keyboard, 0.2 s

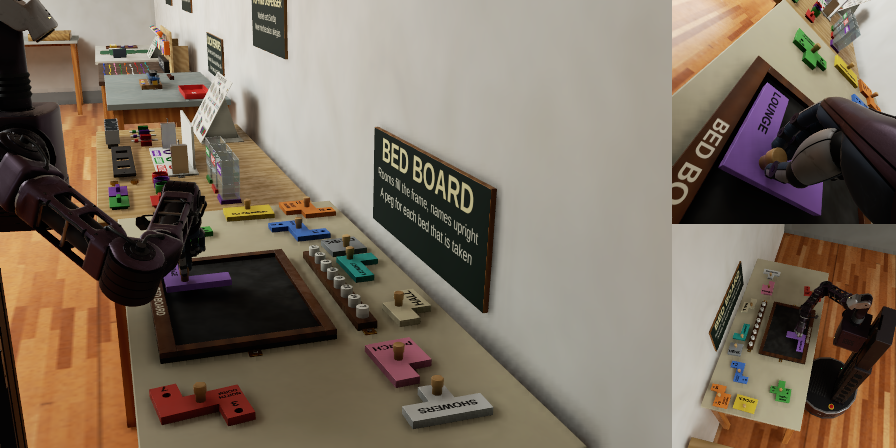R -314 571 1423, 3 100 -2, -16 2 99, 12, tips 13 28 106, 20 53 104, 4 52 103, -8 34 56, -17 33 50. Base. Camera 641, 0 32 95, 100 0 0

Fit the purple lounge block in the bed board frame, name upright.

> f6 x12
